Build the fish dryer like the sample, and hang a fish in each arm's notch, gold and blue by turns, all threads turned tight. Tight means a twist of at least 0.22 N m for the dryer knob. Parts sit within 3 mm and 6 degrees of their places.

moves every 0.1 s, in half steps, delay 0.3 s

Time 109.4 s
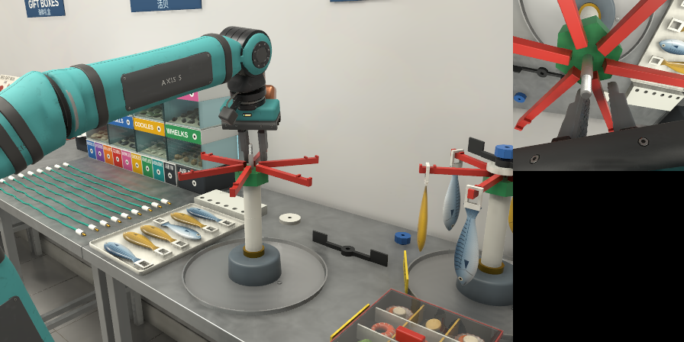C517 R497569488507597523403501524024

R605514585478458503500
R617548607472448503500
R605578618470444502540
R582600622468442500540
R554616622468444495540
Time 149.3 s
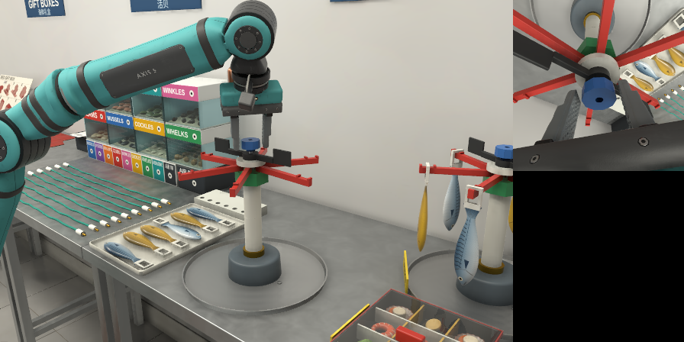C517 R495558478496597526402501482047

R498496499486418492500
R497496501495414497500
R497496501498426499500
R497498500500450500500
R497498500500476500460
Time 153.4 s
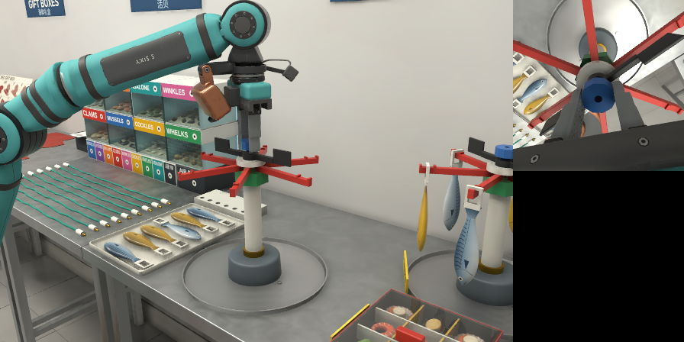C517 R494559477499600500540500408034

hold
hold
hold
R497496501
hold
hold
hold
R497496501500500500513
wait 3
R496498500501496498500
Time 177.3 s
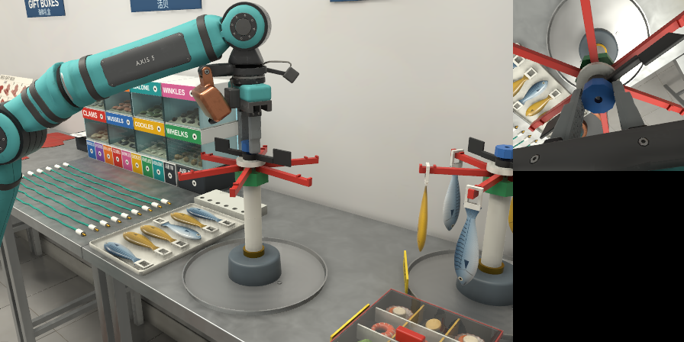C517 R495560477499600500538500408034

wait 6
R497496501500500500512
hold
hold
R496498500
R496498500498492499500
R497498501499454497500
R498498504499410497500
R498498504500374500500
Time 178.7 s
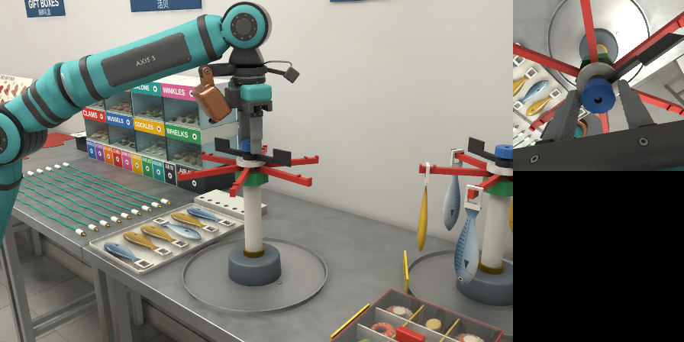C517 R495559477499600500538501408046

R498498503500356500500
R497498503500348500500
R497496502500346500500
R496496502500346500500
R496496501500346500500
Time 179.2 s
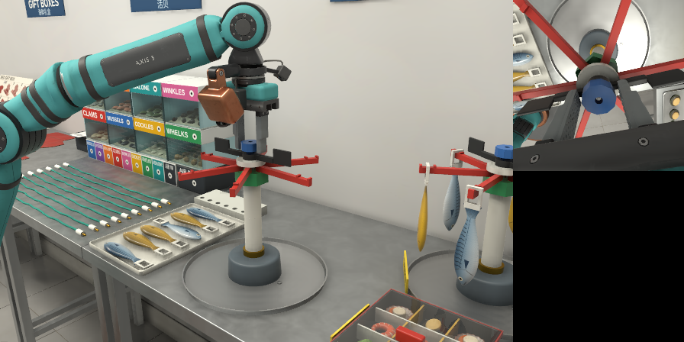C517 R495560477500600500587500450046

R498498500500346500500
R498496500500346498500
R497496501501346498500
R496496502501346498500
R496496501500346500500
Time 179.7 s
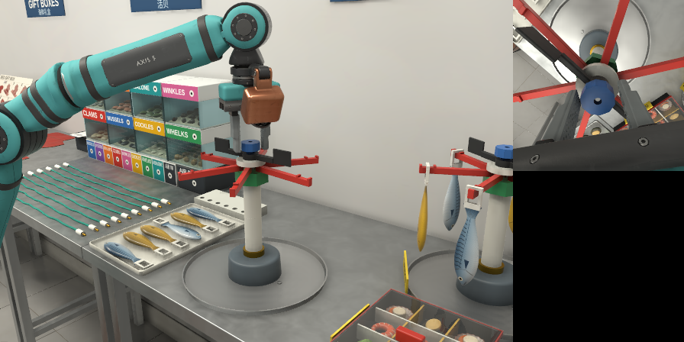C517 R495560477499600500592501540046

R496498500500346500500
R496498501500346500500
R496498501500346500500
R498496502500346500500
R498496501500346500500
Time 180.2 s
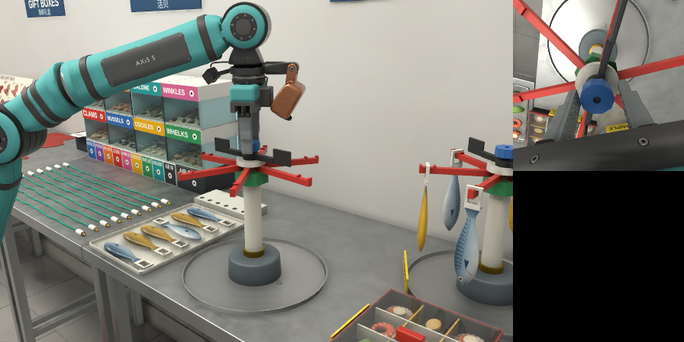C517 R495560477500600500513500599046

R497496501500346500500
R497498500500346500500
R497496500500348500500
R497498499500354500500
R496496501500392500500
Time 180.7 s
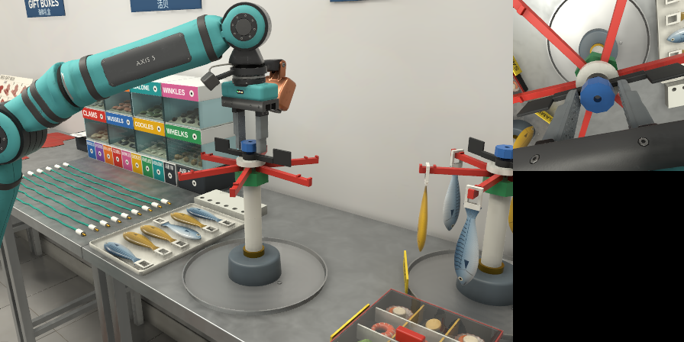C517 R495560477500600500415500553046

R496498500500436500460
R496496502500474500460
R498496502500492500462
hold
R498496501500508500500
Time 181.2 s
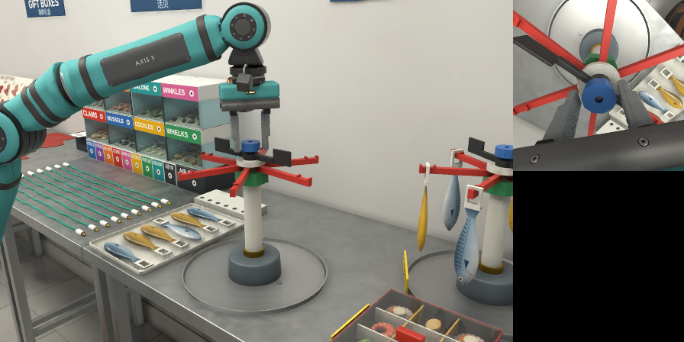C517 R495560477500600500402500481037

R498498501500546500500
R498498502500592500500
R498498502500628500500
R498498502500646500500
R498498502500652500500
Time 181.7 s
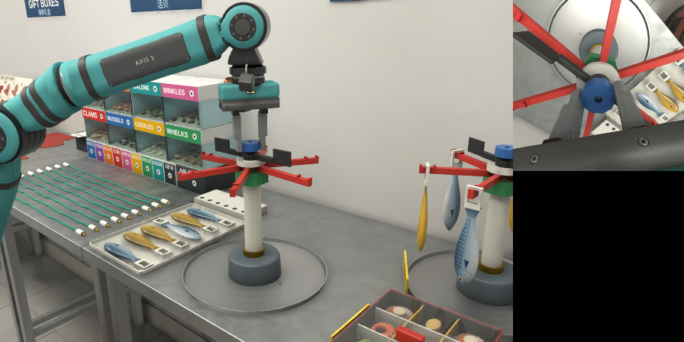C517 R495560477500600500401500488036

R498498501500654500500
R497498502500654500500
R497498503501654499500
R496498502501654498500
R497498503501654498500
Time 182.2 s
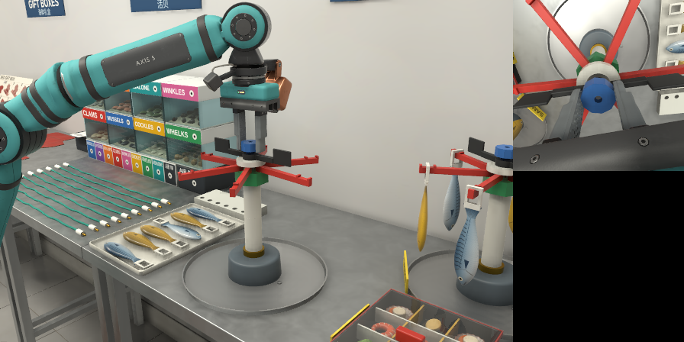C517 R495560477500600500426500568036

R495498503500654498500
R496498502500654498500
R496498503500654498500
R497498503500654500500
R498498504500654500500
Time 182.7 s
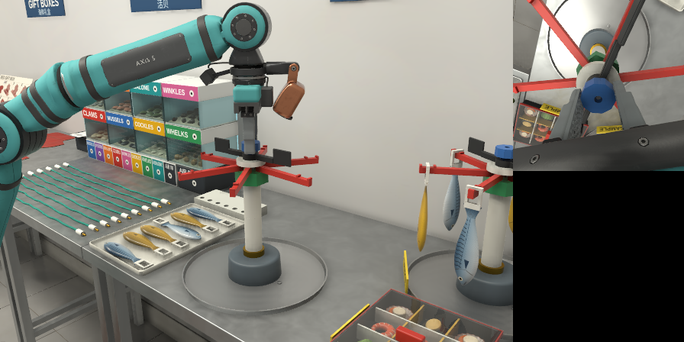C517 R495560477500600500520500598036

R496498504500654500500
R497498505500654500500
R496498505500654500500
R498498504500654498500
R498498504500654498500
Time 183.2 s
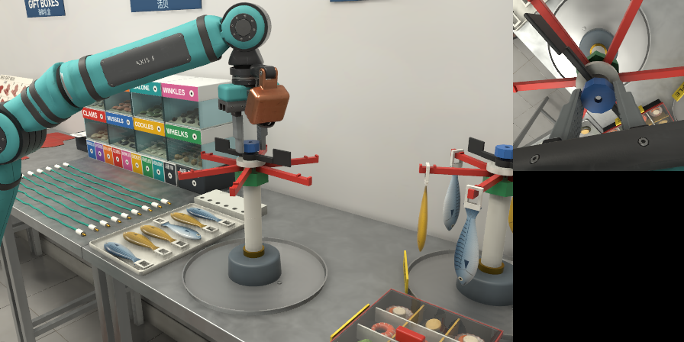C517 R495560477500600500594500533036

R499498504499654498500
R498498505499646498500
R498498504499608498500
R499498504
hold
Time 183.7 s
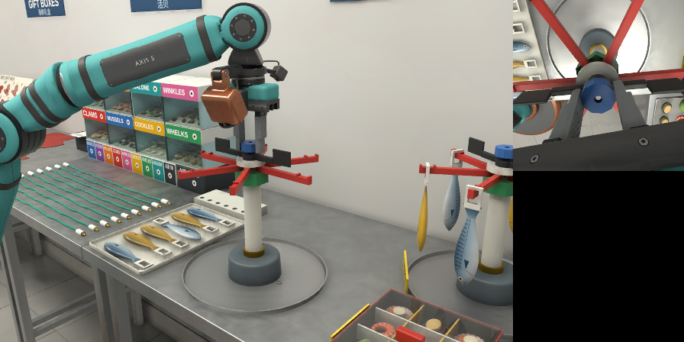C517 R495560477500600500576500436036

hold
hold
hold
R497496501500500500500
hold
